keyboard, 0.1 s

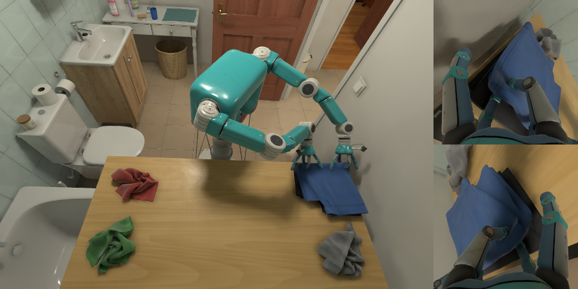R 525 976 535, 12 71 -69, 6 69 72, 2, tips 0 2 119, 75 0 122, 0 17 119, -77 0 122. L 734 979 541, 4 60 -80, 7 -80 -60, 2, tips 0 9 122, 76 0 122, 0 -7 117, -76 0 122. Base. Camera 1881, 4 82 57, 100 -4 0

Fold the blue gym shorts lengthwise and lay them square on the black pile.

R> d1 f1 w3 k1 e1 j1 x2 L> f1 w2 x2
